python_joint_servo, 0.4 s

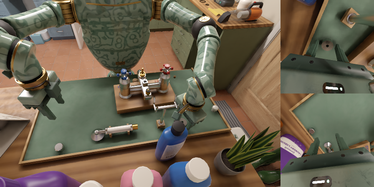R joints 105 37 -83 78 -132 125 102, 578 -238 1038, 0 1 -100, -97 24 0, 54. L joints 105 23 -109 55 -105 95 -71, 638 219 924, 0 0 -100, -96 -29 0, 54. Torso joints 282. Base. Camera 892 -19 1440, -63 13 -76, 17 98 3
right.servo_j([1.837, 0.643, -1.447, 1.360, -2.298, 2.187, 1.774])
right.gripper.move(0.054)
left.servo_j([1.834, 0.400, -1.897, 0.967, -1.831, 1.658, -1.242])
left.gripper.move(0.054)
torso.move(0.282)
base.move(0.000, 0.000, 0.000)

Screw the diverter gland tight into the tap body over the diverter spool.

left.servo_j([1.824, 0.402, -1.895, 0.970, -1.834, 1.645, -1.233])
